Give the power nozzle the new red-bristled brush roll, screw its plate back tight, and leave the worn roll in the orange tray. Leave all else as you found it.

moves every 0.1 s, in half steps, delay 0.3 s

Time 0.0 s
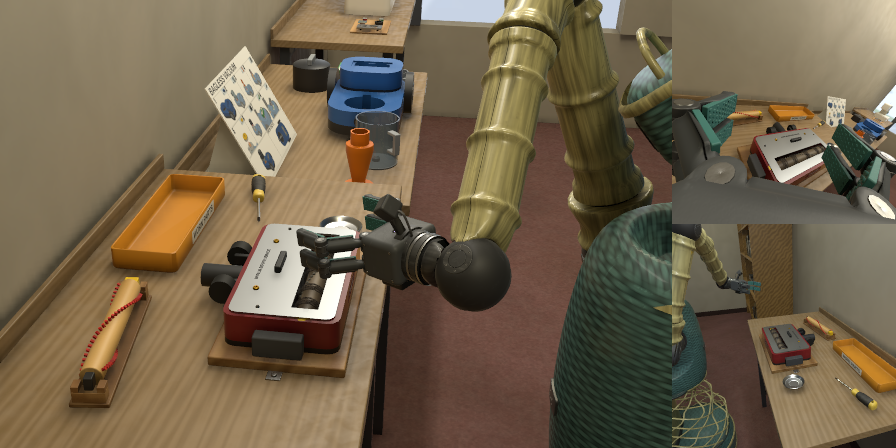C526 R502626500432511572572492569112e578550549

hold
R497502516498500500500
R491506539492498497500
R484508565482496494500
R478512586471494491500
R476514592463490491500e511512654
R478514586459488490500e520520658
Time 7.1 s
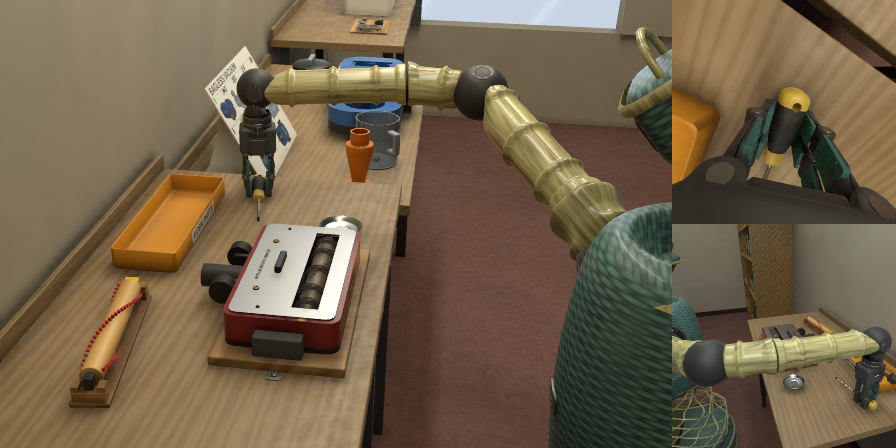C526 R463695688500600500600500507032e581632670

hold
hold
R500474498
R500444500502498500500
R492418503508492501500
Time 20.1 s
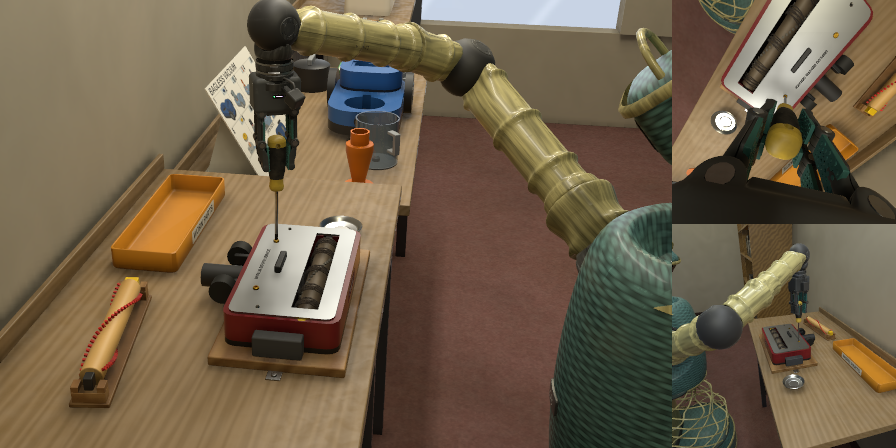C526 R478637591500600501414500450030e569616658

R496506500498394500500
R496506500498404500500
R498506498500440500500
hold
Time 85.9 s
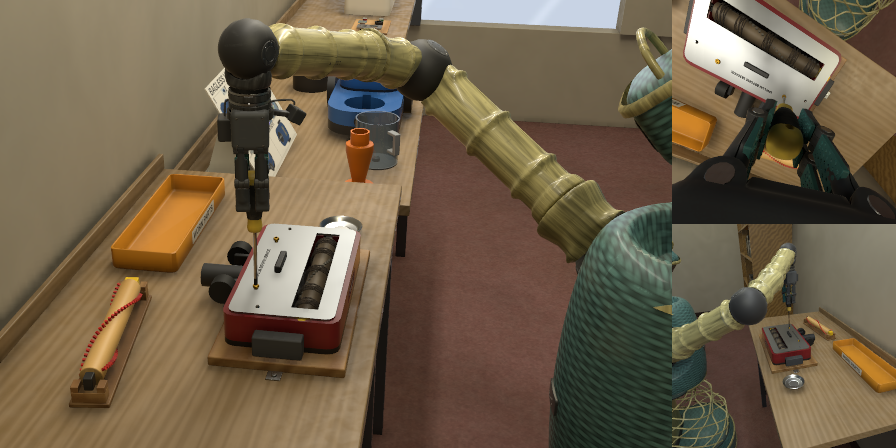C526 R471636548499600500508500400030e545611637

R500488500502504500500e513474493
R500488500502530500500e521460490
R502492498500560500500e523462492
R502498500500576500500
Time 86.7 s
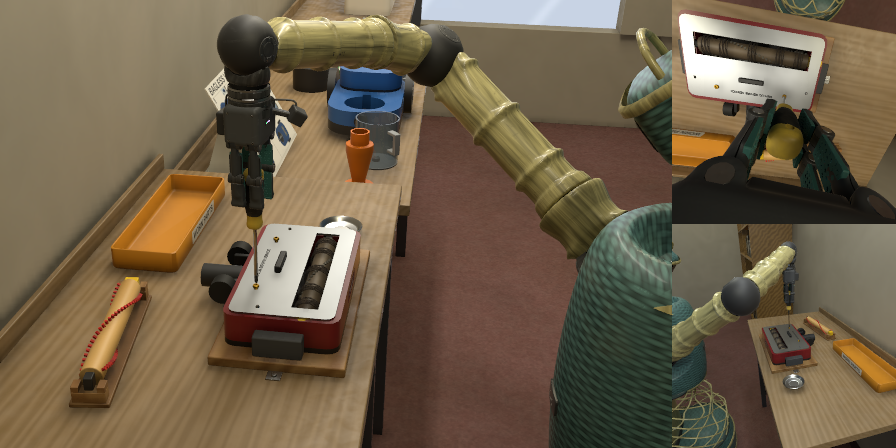C526 R470635548500600500446500416030e551601634

R500500498500608500500
R500498500500608500500
R500498500500608500500
R500498498500608500500
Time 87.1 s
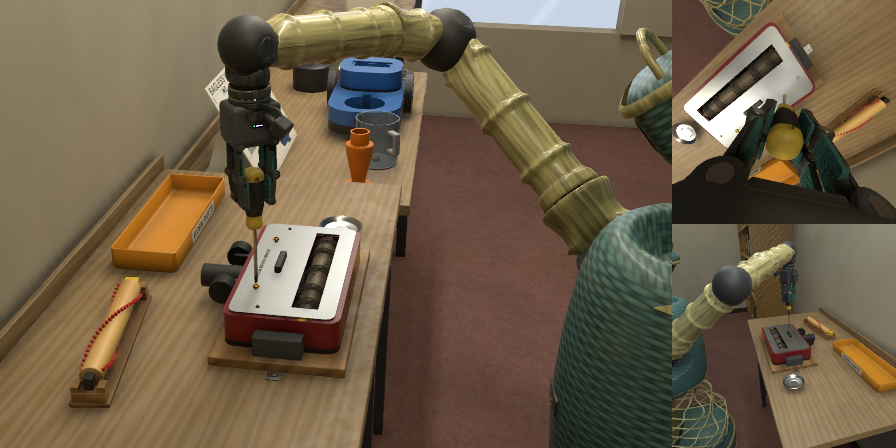C526 R471635548500600500404500472030e556593631

R500498498500602500500
R500498500502596500500e513478487
R500498498502592500500
R498502498500598500500
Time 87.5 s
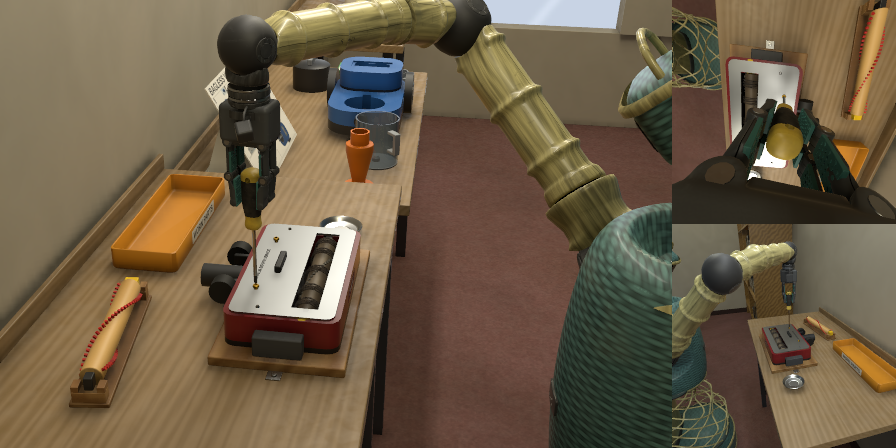C526 R471635548500600500418500557030e561584626

R500498498500608500500
R502498498500612500500
R500498500502614500500
R500498500502614500500
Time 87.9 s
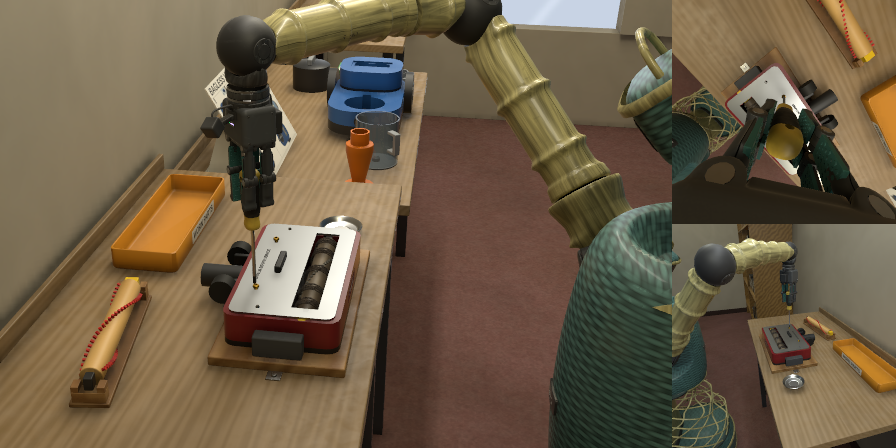C526 R471635548500600500471500596030e565578622

R500498498500614500500
R500498498500612500500
R498500502502612500500e534450431
R500502500502614500500
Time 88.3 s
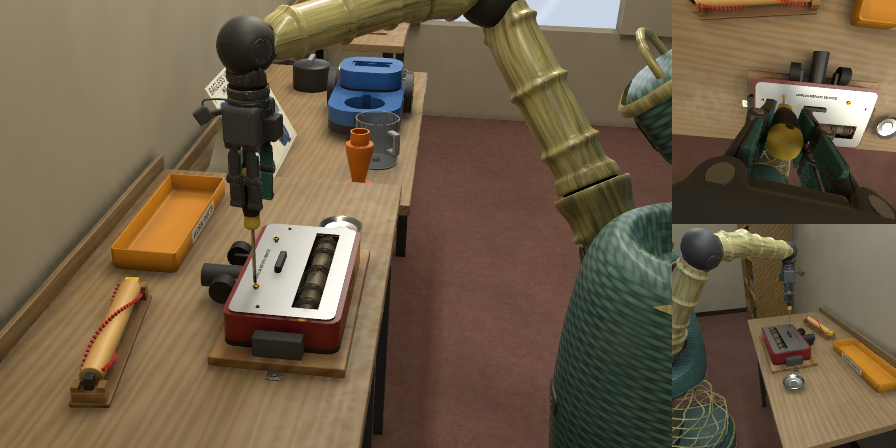C526 R471635548500600500554500584030e572567612

R502502498502606500500
R500508500500566500500e511480463
R500512500500518500500e493506509
R500512502500476500500e470538564
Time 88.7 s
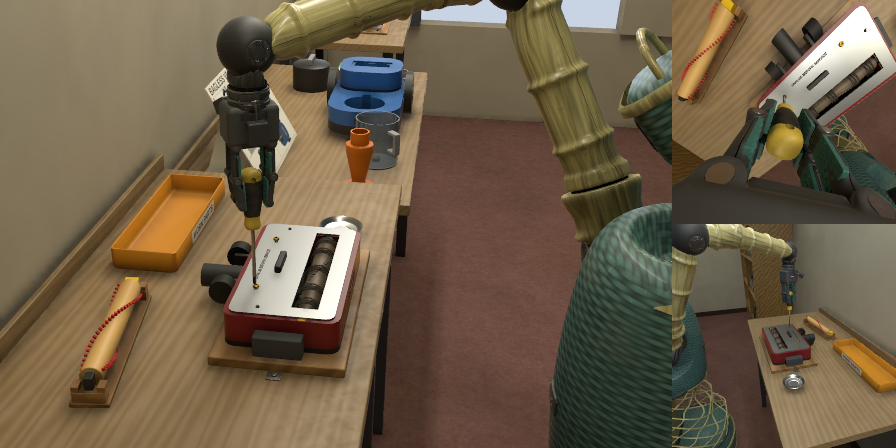C526 R471635548500600500599500517030e579557596

R500508500500446500500e455564596
R498506502498418500500e456568593
R500506500496398500500
R500506498498390500500
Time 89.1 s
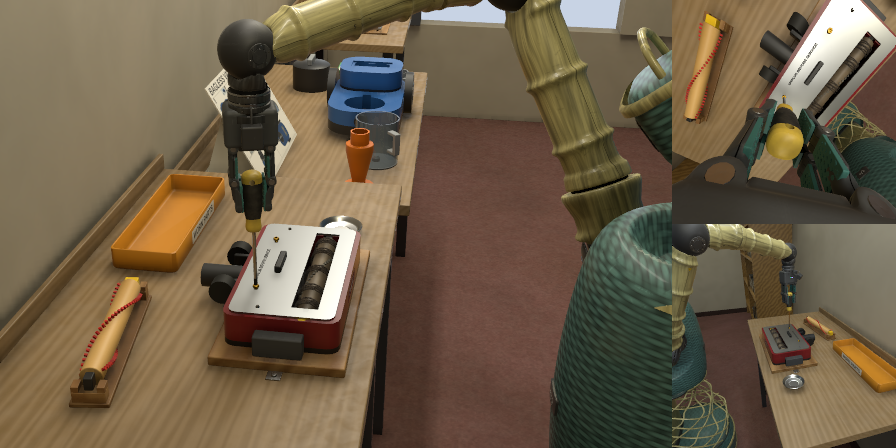C526 R471636548500600501594500534030e574564606

R502506498498390500500
R500506500498390500500
R502506502496390498500
R502506502498390498500
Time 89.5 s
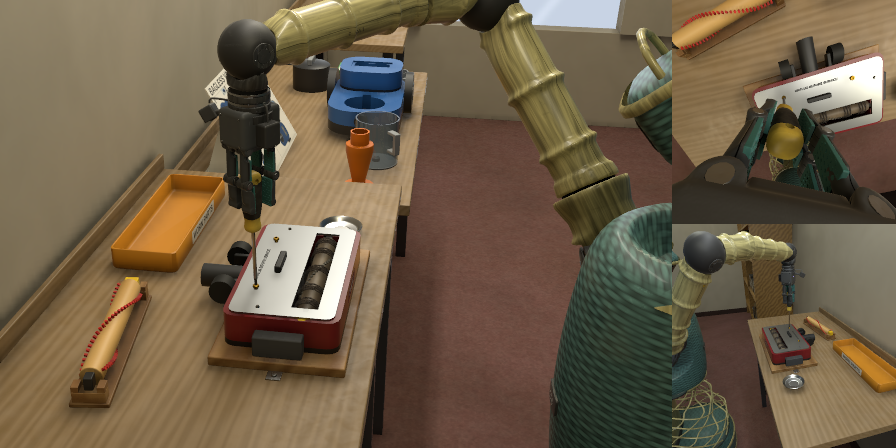C526 R470636548499600501550499586030e567574619

R500506500500392498500
R500506500500398498500e480530520
R500506502500404498500
R502506502500402500500
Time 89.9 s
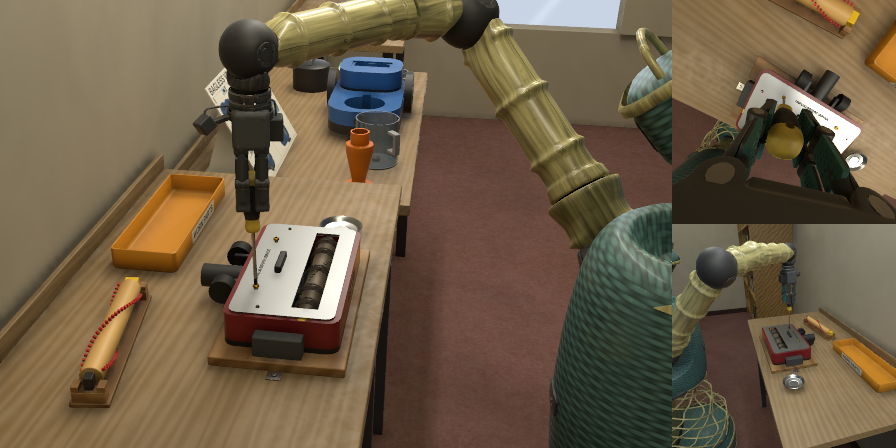C526 R471636548499600500472500596030e561584627

R500506502500394500500
R500506502500390500500
R500506502500390500500
R500506502500390500500
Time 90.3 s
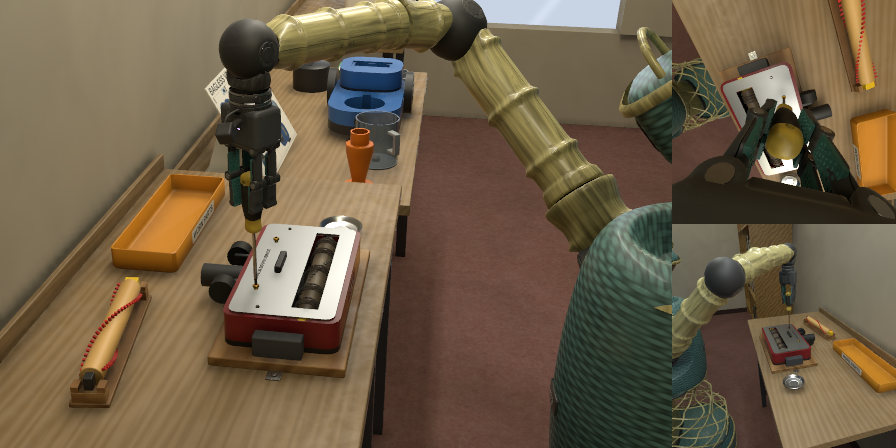C526 R471636548500600500410500543030e557591631

R500506502500388500500
R498506500500390500500
R498506500500390500500
R500506500500388500500
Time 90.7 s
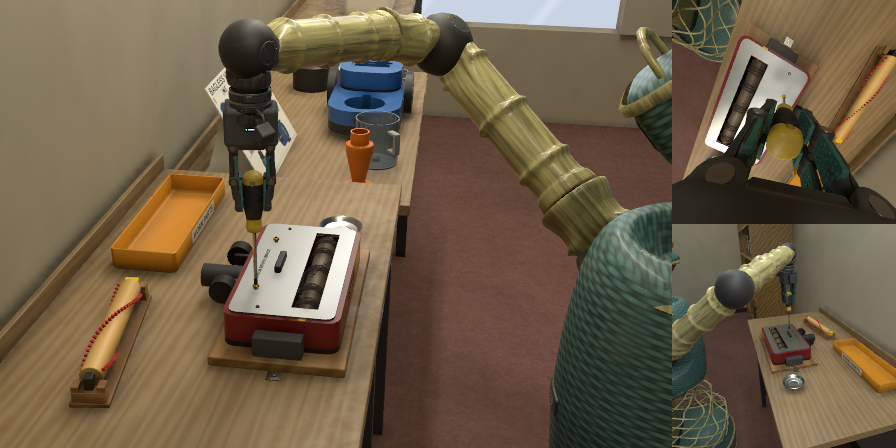C526 R471636548500600500404500473030e552599634

R500506502498390500500
R500506502498390500500
R498506502500390500500
R500506500500418500500
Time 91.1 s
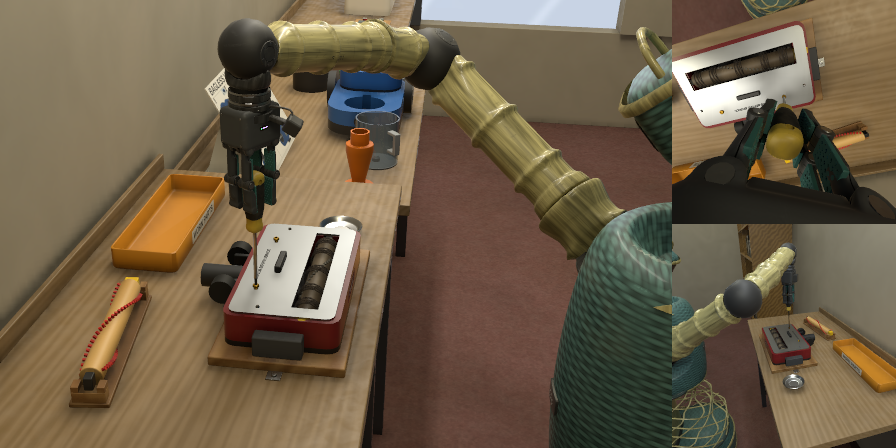C526 R471636548500600500453500412030e547607636

R500506502500460500500
hold
hold
R500504500
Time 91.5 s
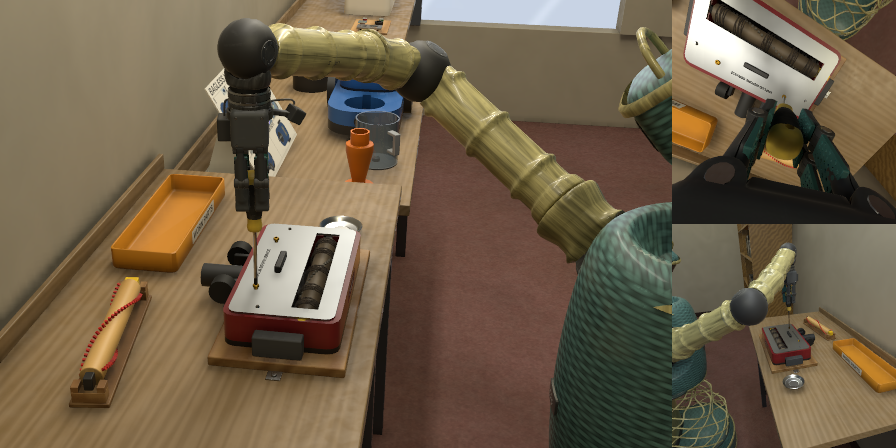C526 R471636548500600500508500400030e545612637

R500496500
R500488500502504500500e511476493
R500488500502530500500e523458490
R502492498502560500500e523460492
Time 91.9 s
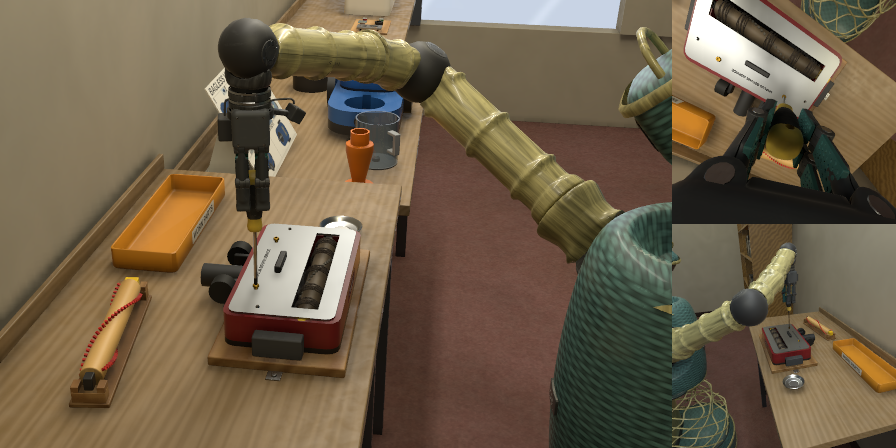C526 R471636548500600500508500400030e545612637

R500498498500576500500
R498500500500588500500
R500498500500602500500
R502496498500608500500
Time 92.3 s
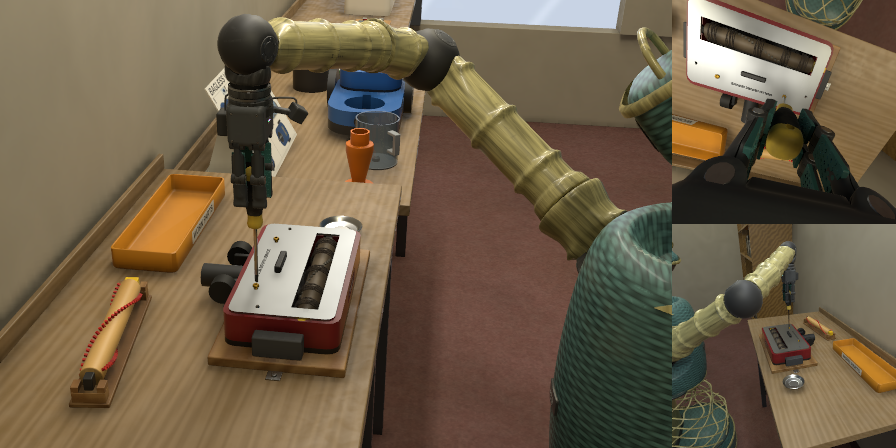C526 R471635548500600500471500404030e549604635

R502498498500608500500
R500500500500608500500
R500498500500608500500
R500498498502608500500
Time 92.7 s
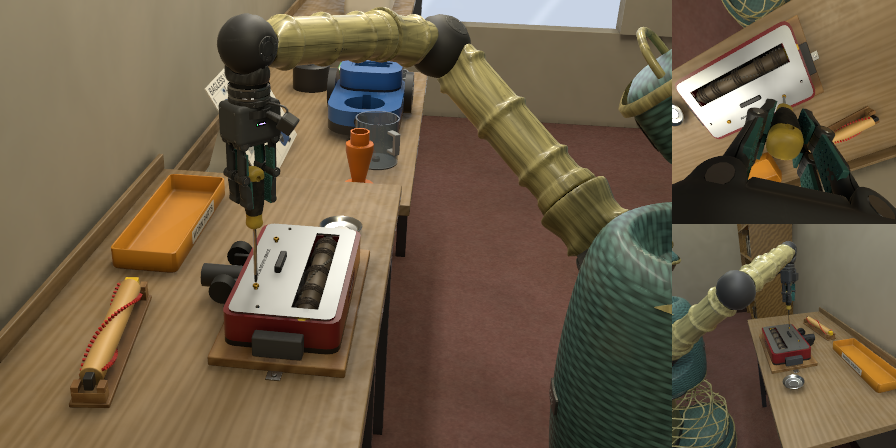C526 R471635548500600500411500454030e554596632

R500498498502608500500
R500498498500604500500
R500498500500594500500e519474486
R500500500500592500500e513480487
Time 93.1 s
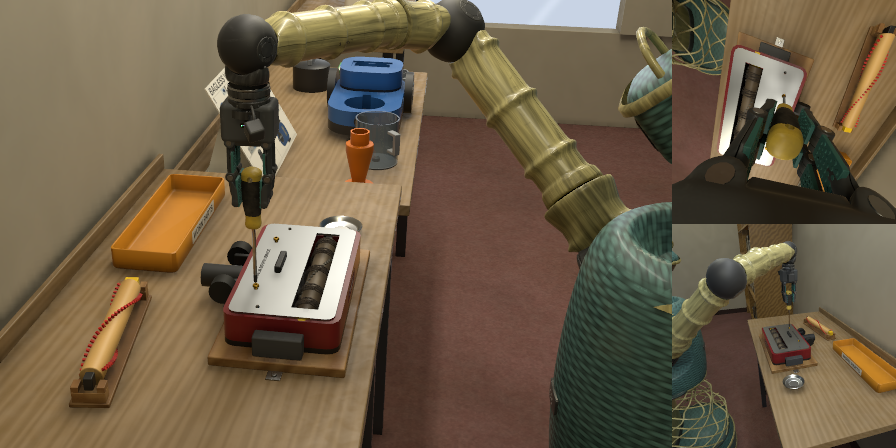C526 R471635548500600500406500533030e559587628

R500500498500598500500
R500498498500608500500
R502498498502612500500
R500498498502614500500
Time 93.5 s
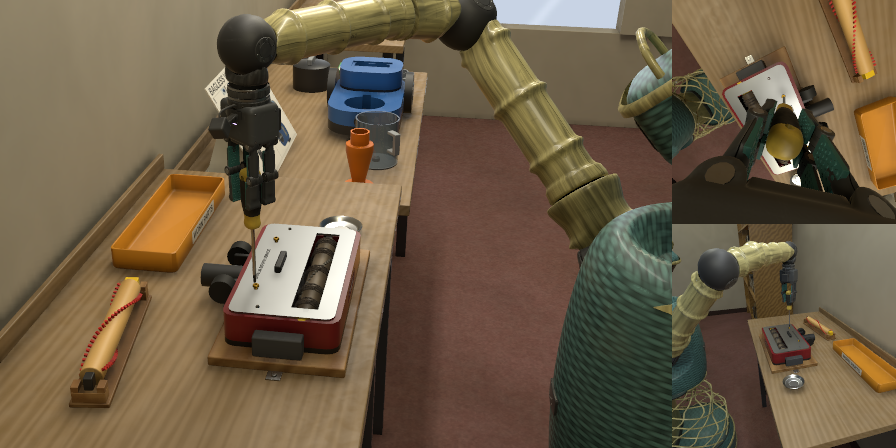C526 R470635548500600500461500592030e563581624

R500500500500614500500
R500498500500614500500
R500498500500614500500
R500500498502614500500
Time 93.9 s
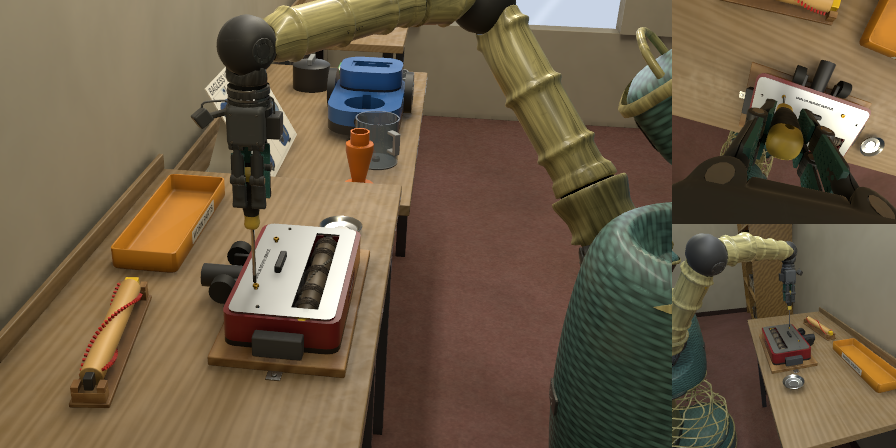C526 R470635548500600500534500594030e569571616

R500502498502614498500
R500502500500606500500
R500508500500566500500
R502512500502518500500e495504506
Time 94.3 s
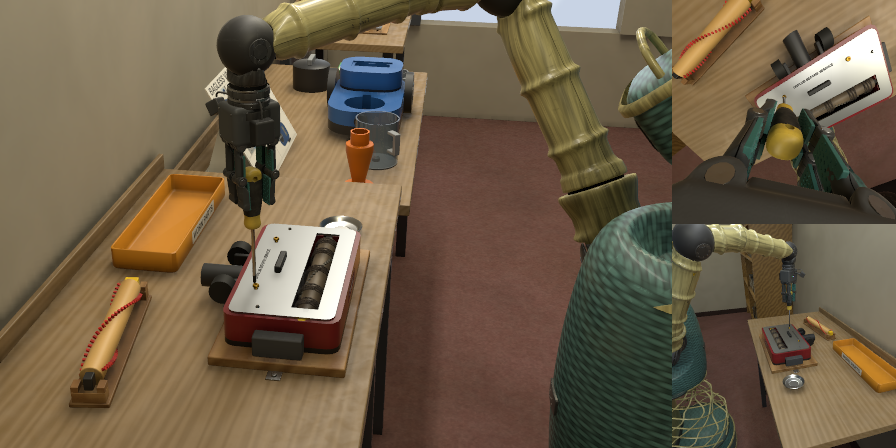C526 R470635548500600500597500526030e576561603

R500510500500476500500e478528544
R498508502500444500500e475536556
R498506500498418500500e473542558
R500506498498398500500
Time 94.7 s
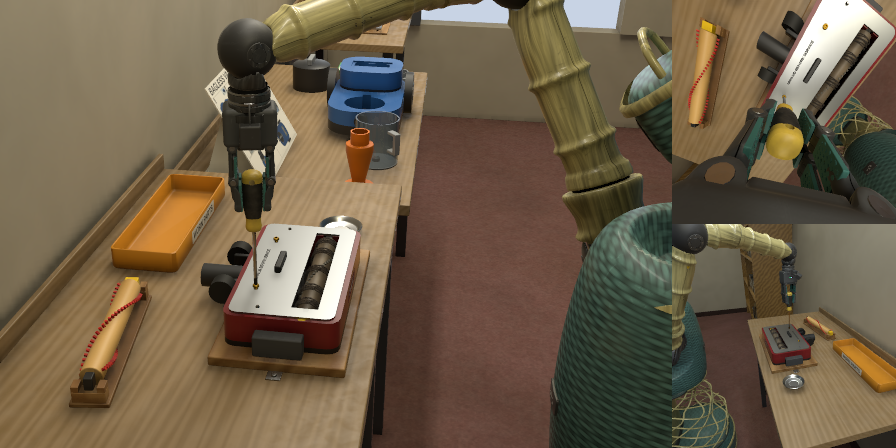C526 R471636548500600500599500515030e576560602

R500506498498388500500
R500506500498386500500
R500506500496386500500
R502506502498386500500
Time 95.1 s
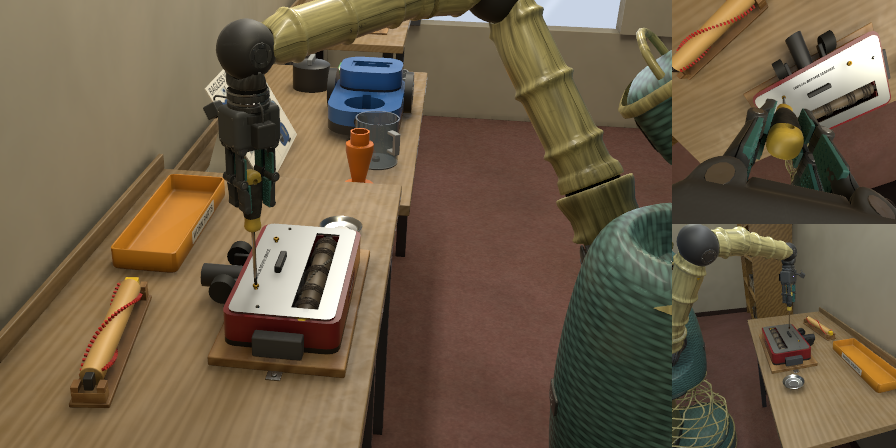C526 R470636548500600501566499575030e570569613

R502506502498388500500
R500506500498388498500
R500506500500386498500
R500506502500386498500
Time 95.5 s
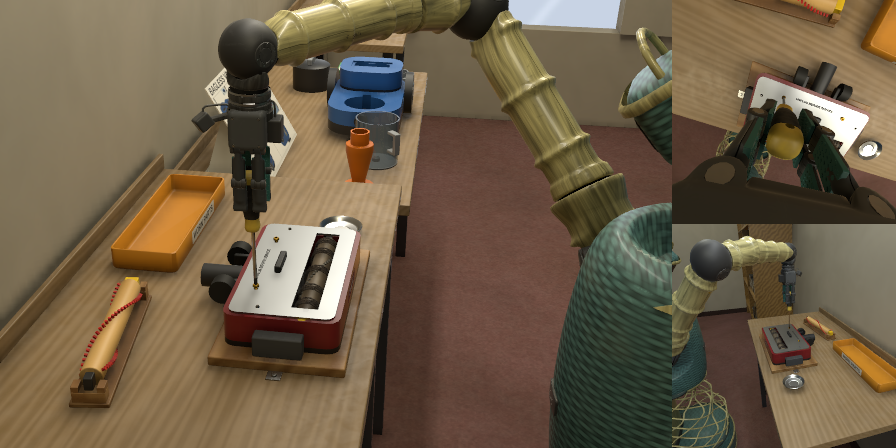C526 R471636548499600500489500599030e564580624

R500506502500388500500
R500506502500388500500
R500506502500386500500
R500506502500388500500
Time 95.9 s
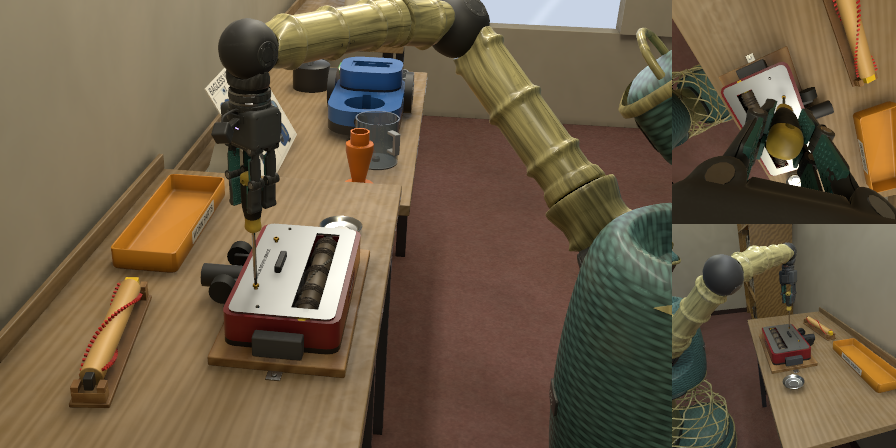C526 R471636548500600500413500550030e558590629

R500506502500390500500
R500506502500390500500
R498506500500390500500
R498506500500392500500
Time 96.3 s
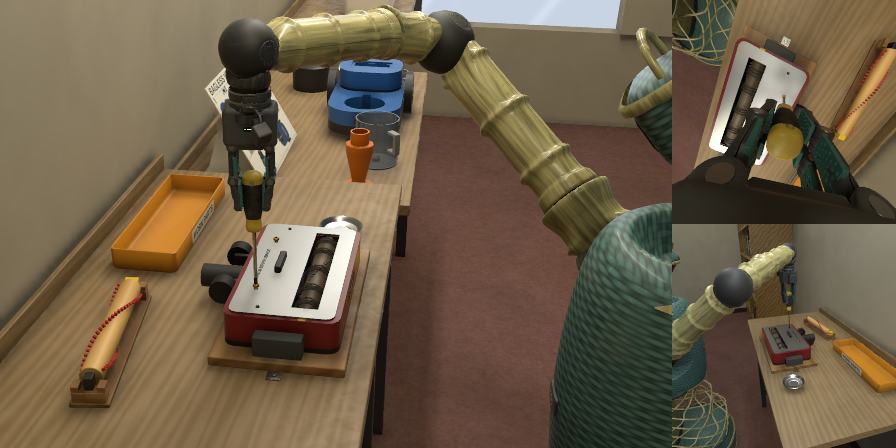C526 R471636548499600500402500480030e553598633

R498506500500392500500
R500506502500392500500
R500506502500392500500
R500506502500392500500
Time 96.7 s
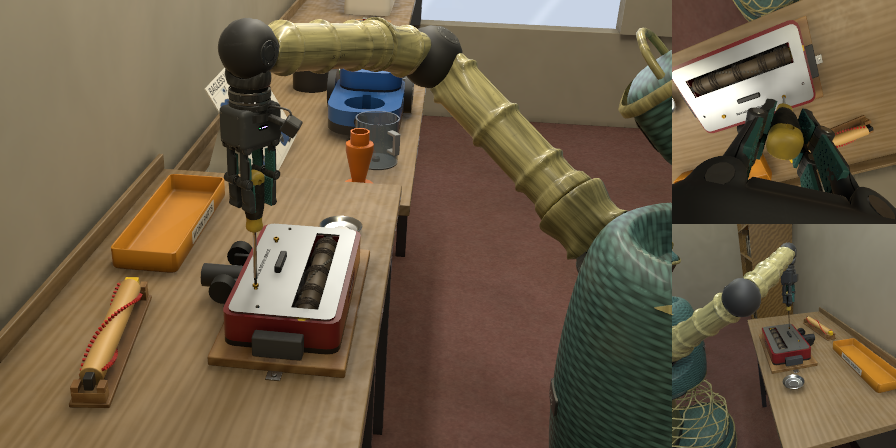C526 R471636548500600500446500416030e548606635

R498506500500392500500
R498506500500392500500
R498506500500416500500
R498506502500458500500
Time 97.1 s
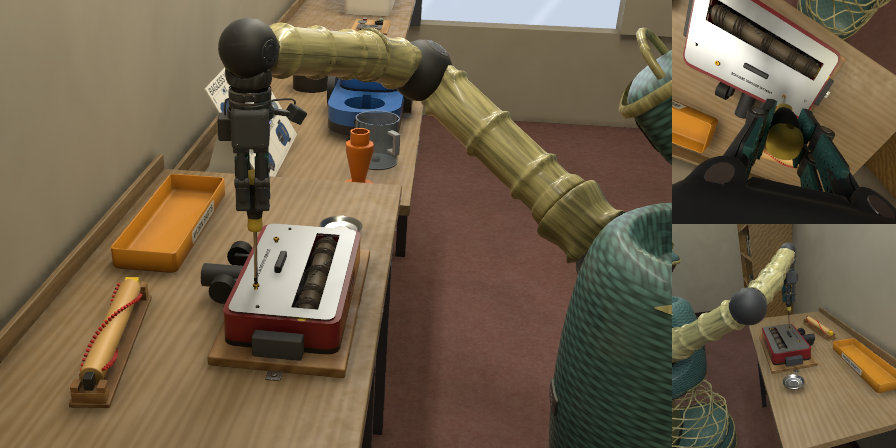C526 R471636548500600500522500403030e544612637

hold
hold
R500502500
R500498500
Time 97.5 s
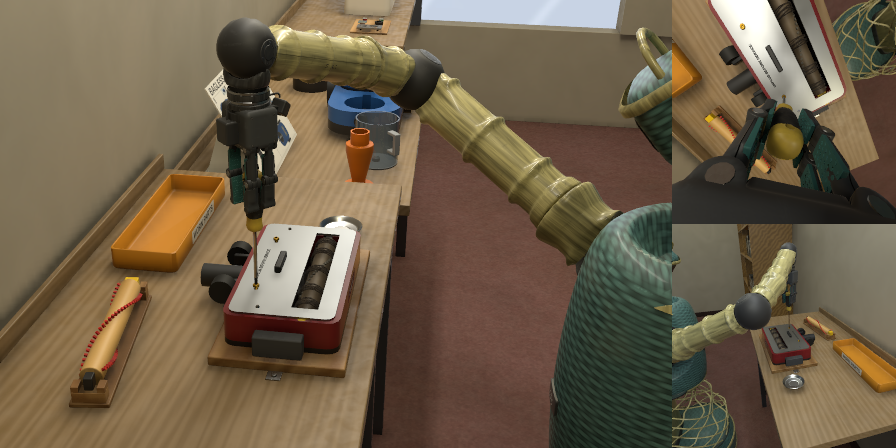C526 R471636548500600500557499418030e542615637

R500494500
R500488500
R500482500
R500480504500502500500
R498476520500516500500
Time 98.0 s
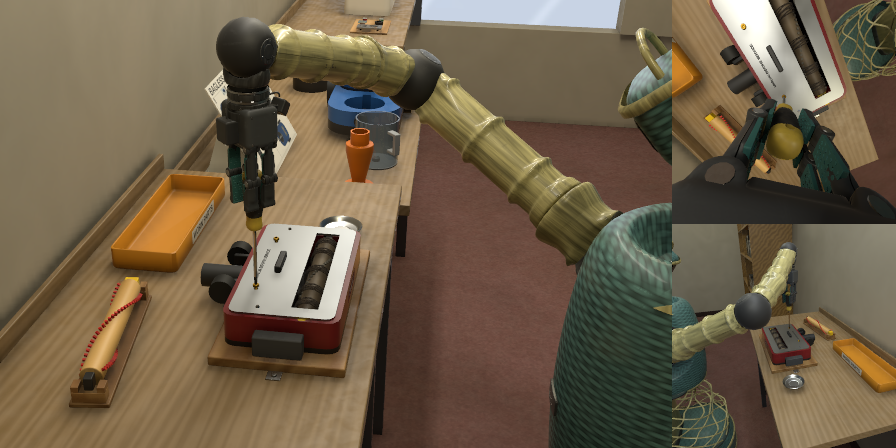C526 R470635548500600500557500418030e542615636

R497472538500532500500e531472513
R497478558500552500500e548464522
R498488570502566500500
R495496580502582500500
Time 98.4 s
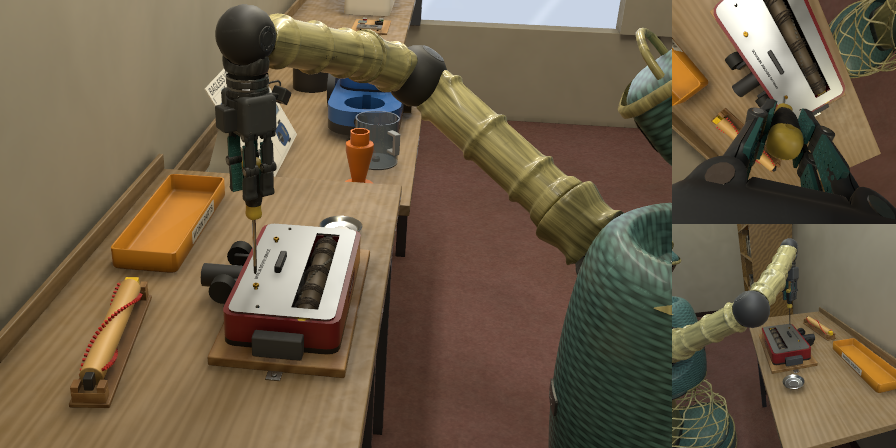C526 R470630553501600500547499412030e545611637

R493498586500596500500
R495498582500602500500
R495498576502606500500
R494498572502608500500
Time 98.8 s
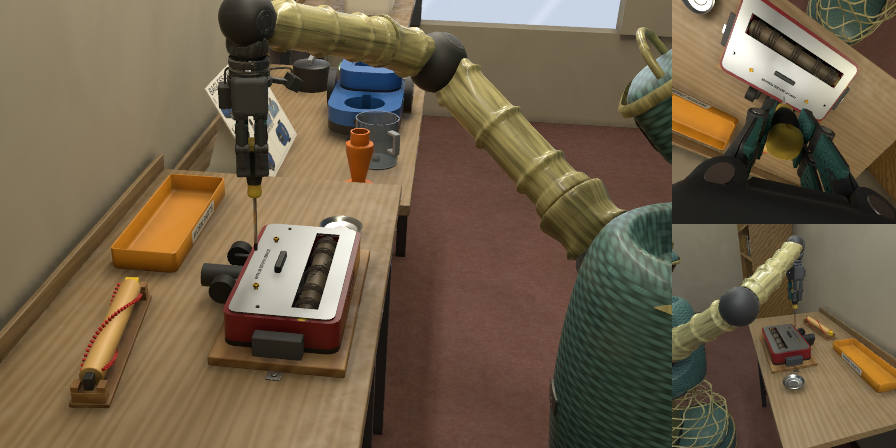C526 R469629572500600499478499402030e556608644

R494498570502608500500
R496498568502606500500
R496498564500606500500
R497498562500608500500
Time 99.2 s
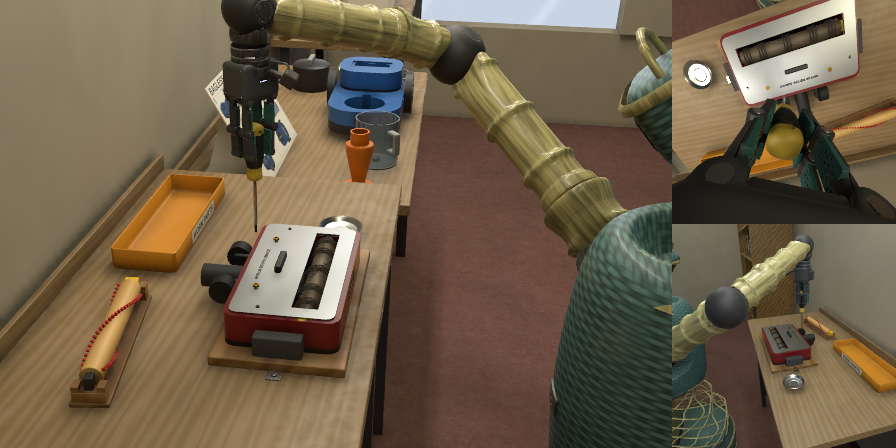C526 R468629586500600500420500440030e565605649

R496498564500608498500e525494510
R495498562502608498500e521494508
R495500562502606500500
R495498562502606500500
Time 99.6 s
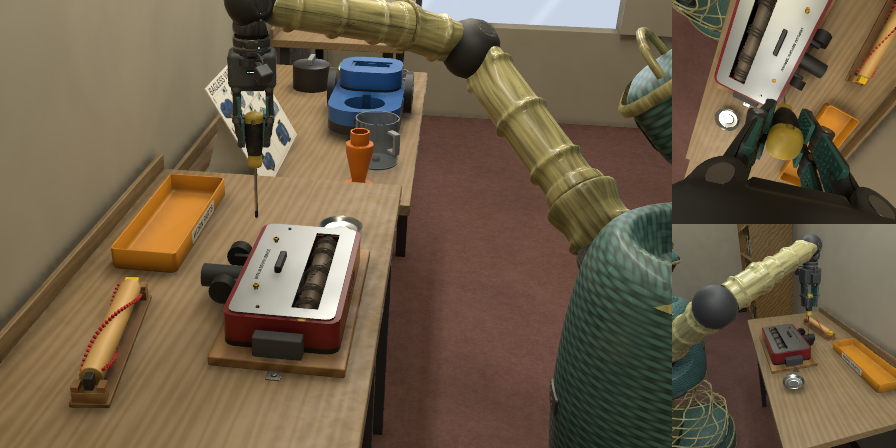C526 R468629601500600499401500517030e571603651

R497498562502606500500
R495498562502608500500
R496498564500608500500
R496498566500606500500
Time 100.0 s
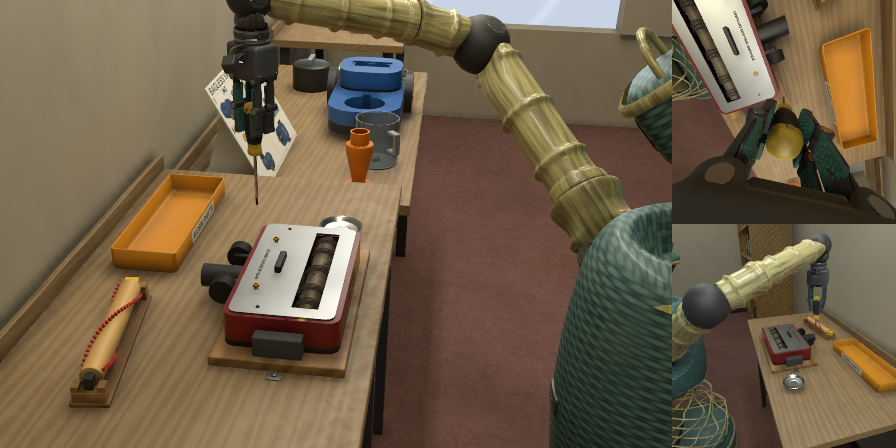C526 R467629615500600500444500583030e576601653

R496498568502606500500
R494498570502606500500
R494496574502606500500
R495498582500606500500
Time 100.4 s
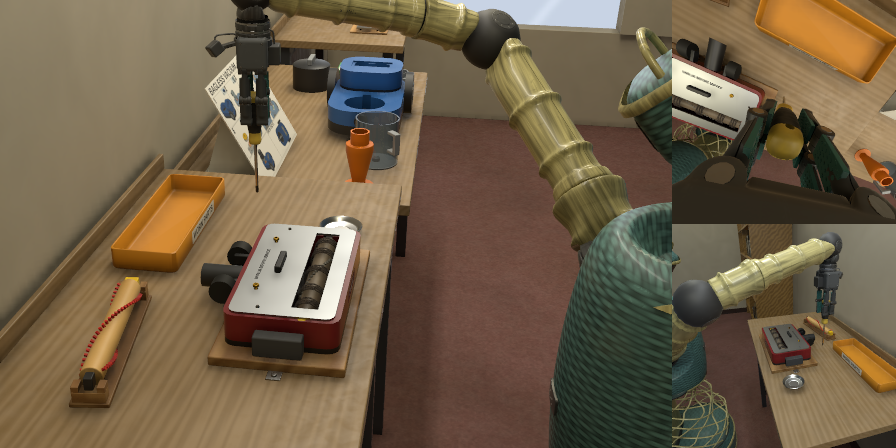C526 R466629630500600500522500598030e581599653

R494500590500608500500e502498500
R493498598502600498500
R491502602500590498500
R493530584482560496500
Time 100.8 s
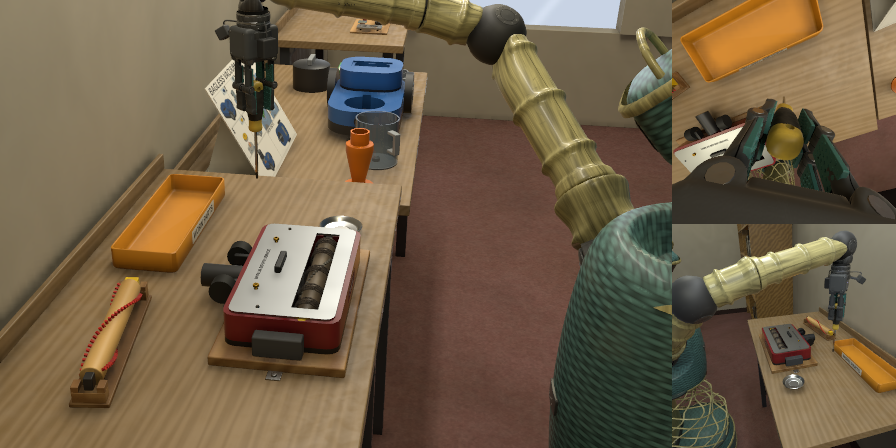C526 R465629648500600499586501552030e582597652

R495566560460526495500
R496592548446506493500
R495596540440500495500
R497588530444500495500
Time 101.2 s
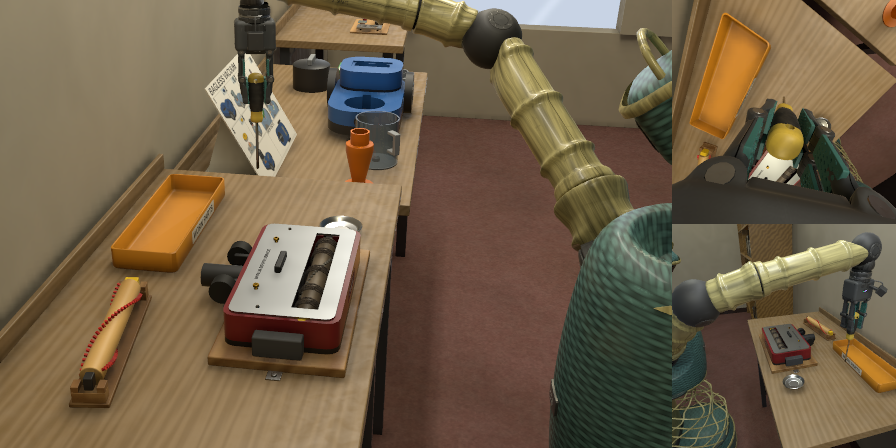C526 R464636666501599485600500508030e579603655

R498580526452500496500
R498566518466500497500e478570520
R499554510480500498500
R501542506496500500500
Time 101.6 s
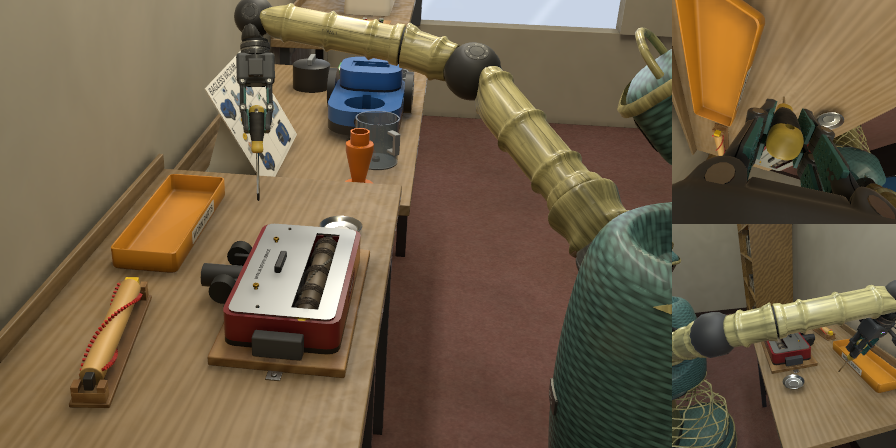C526 R463656674504584446600500508030e573622663

R499538508508500501500
R498540518520500502500
R495544530530500503500
R495548534538500503500
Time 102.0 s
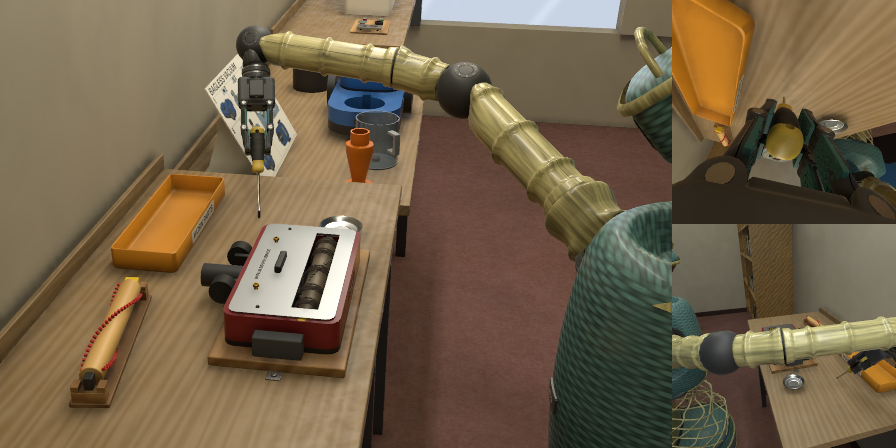C526 R463667677505581441600500507030e572629665

R497550534540500505500
R499554532540500505500
R499558530540500503500
R498562528540500503500
